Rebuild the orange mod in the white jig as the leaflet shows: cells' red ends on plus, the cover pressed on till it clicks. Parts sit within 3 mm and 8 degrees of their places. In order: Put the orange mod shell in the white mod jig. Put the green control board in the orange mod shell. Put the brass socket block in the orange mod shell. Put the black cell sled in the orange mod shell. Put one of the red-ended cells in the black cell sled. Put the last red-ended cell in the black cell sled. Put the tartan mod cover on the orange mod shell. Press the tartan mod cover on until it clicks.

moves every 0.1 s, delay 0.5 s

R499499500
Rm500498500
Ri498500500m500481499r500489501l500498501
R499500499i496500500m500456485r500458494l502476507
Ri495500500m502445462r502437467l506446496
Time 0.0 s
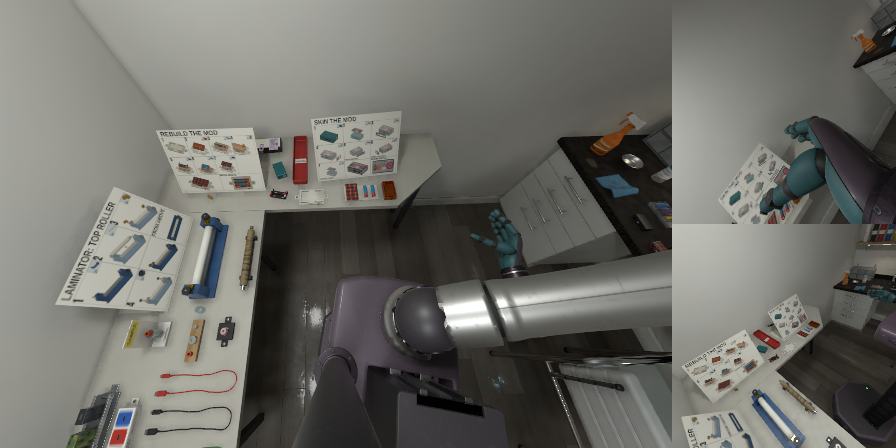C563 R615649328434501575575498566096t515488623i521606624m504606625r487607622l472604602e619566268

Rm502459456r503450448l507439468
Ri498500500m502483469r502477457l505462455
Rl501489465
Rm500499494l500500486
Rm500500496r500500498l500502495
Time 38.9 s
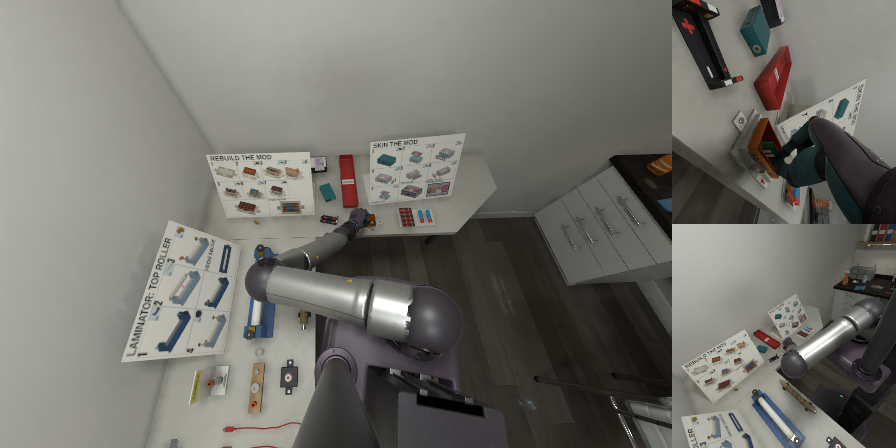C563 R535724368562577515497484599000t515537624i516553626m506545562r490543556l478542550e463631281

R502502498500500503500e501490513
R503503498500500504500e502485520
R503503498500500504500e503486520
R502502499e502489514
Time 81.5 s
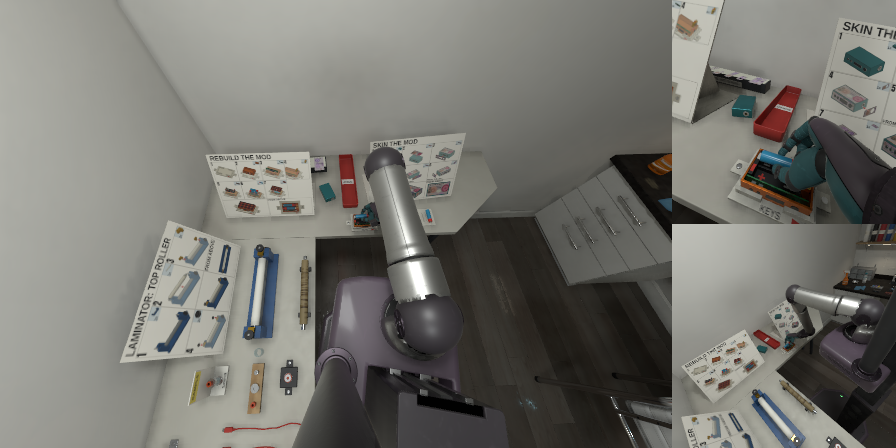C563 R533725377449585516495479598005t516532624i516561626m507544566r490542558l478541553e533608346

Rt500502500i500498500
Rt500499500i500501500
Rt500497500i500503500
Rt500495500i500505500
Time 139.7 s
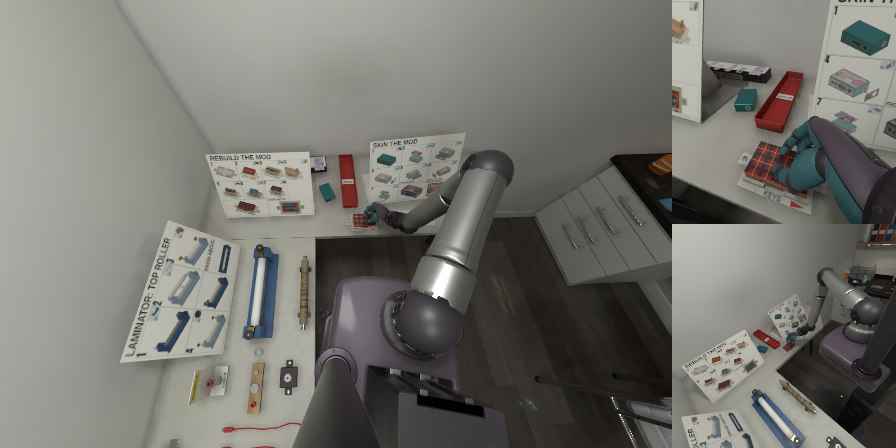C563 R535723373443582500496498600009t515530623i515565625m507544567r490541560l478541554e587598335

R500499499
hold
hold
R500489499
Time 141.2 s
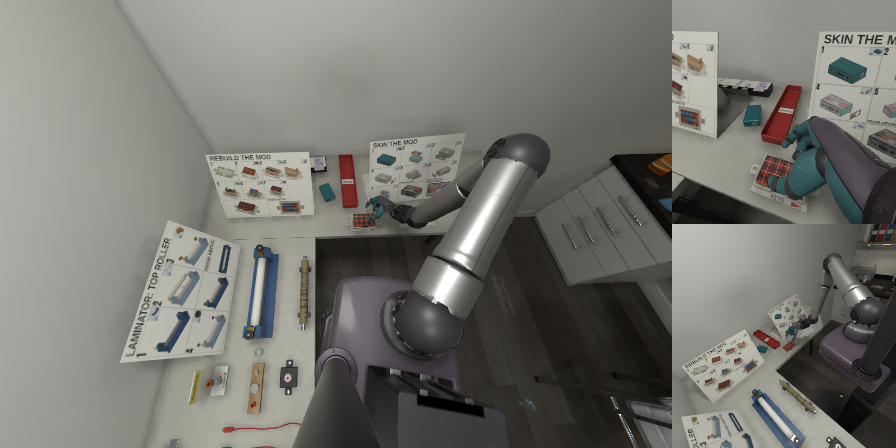C563 R536701369438578499496499600046t515505625i515590626m507543574r490540566l478539560e591577325

hold
hold
hold
hold
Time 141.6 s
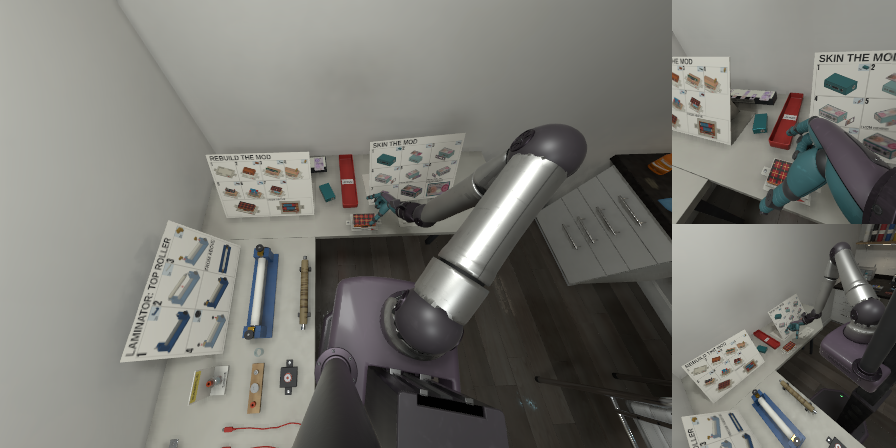C563 R536692366435576498496500600071t515488623i515605624m507543574r490540566l478539560e591571321

hold
hold
hold
hold
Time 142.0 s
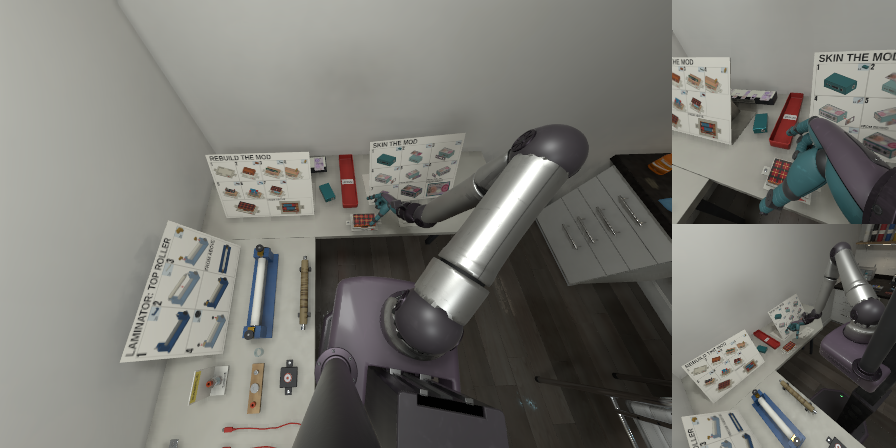C563 R536692365435576498496500600071t515488623i515605624m507543574r490540566l478539560e591571321

hold
hold
hold
hold
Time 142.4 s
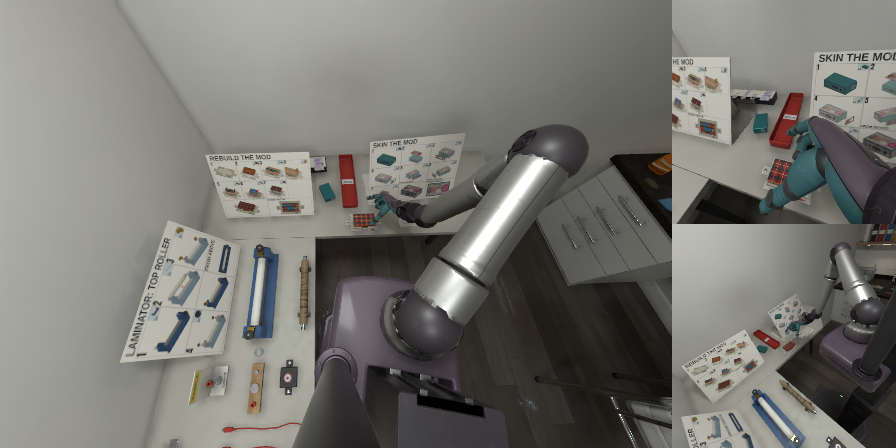C563 R536692365435576498496500600071t515488623i515605624m507543574r490540566l478539560e592571321

hold
hold
hold
hold
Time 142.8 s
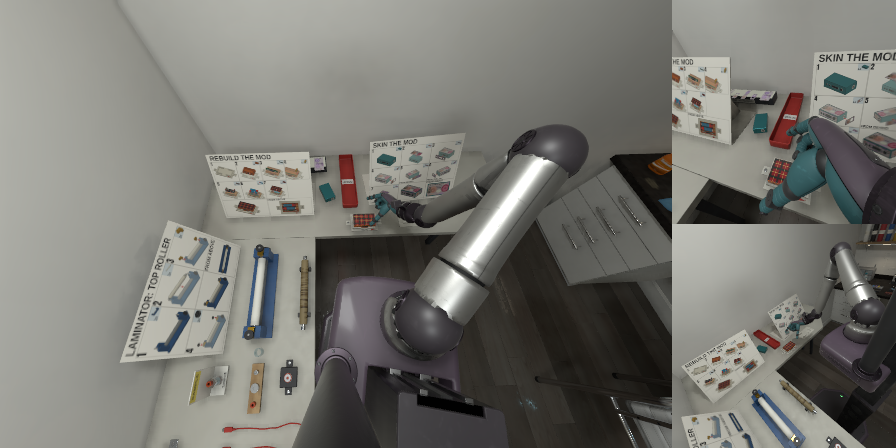C563 R536692365435576498496500600071t515488623i515605624m507543574r490540566l478539560e592571321

done
